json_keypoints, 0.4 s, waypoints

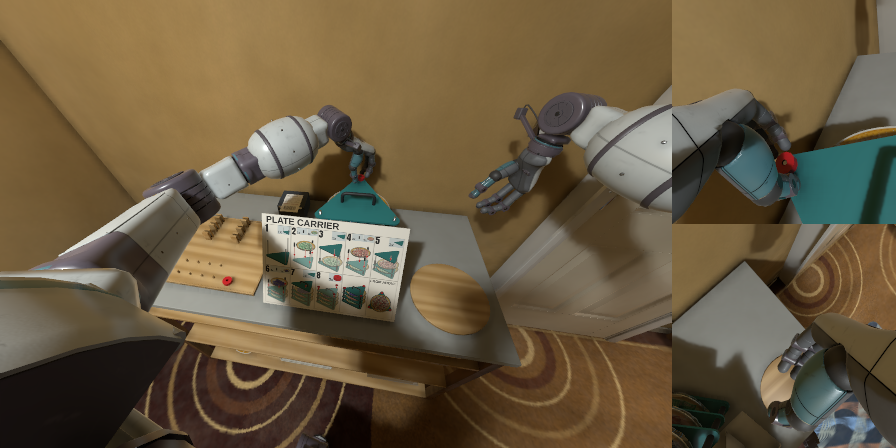R 748 -171 290, -34 63 -70, 30 -63 -71, 44, tips 22 26 153, 30 90 154, 6 90 154. L 840 218 220, 1 -1 -100, -90 43 -1, 36, tips 23 -29 153, 30 -87 155, 5 -83 154. Base. Head 22 46. Camera 121 30 707, 65 26 -72, 37 -93 0
{"right": {"points": [789.3, -246.0, 373.8, 738.5, -150.7, 312.5, 757.9, -191.2, 266.9], "thumb": [21.7, 25.6, 153.0], "index": [30.3, 89.8, 154.5], "middle": [5.8, 90.2, 154.2]}, "left": {"points": [839.0, 218.8, 340.2, 814.6, 230.2, 220.0, 864.9, 206.1, 220.5], "thumb": [22.8, -28.9, 153.1], "index": [30.2, -86.7, 154.9], "middle": [5.3, -83.4, 153.8]}, "base": [0.0, 0.0, 0.000], "head": [0.384, 0.798]}

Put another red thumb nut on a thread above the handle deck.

{"right": {"points": [789.5, -245.9, 374.0, 738.7, -150.6, 312.6, 758.1, -191.1, 267.0], "thumb": [21.5, 25.7, 153.0], "index": [30.3, 89.7, 154.5], "middle": [5.9, 91.1, 154.2]}, "left": {"points": [838.9, 218.9, 345.3, 810.7, 232.1, 225.0, 868.6, 204.4, 225.6], "thumb": [21.0, -25.7, 153.1], "index": [30.0, -89.9, 154.8], "middle": [6.3, -90.4, 154.8]}, "base": [0.0, 0.1, 0.000]}
